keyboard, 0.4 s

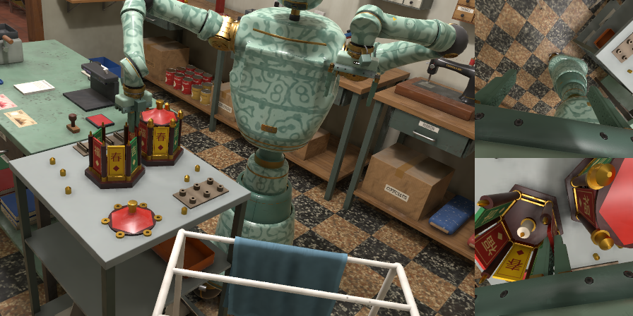R -252 693 1331, 0 100 0, 70 0 71, 4. L 378 444 1201, 0 100 -1, -95 0 30, 110. Base. Camera 852, 7 50 87, 99 -13 0

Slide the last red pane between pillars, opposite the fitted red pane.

R> a1 f8 s1 x4
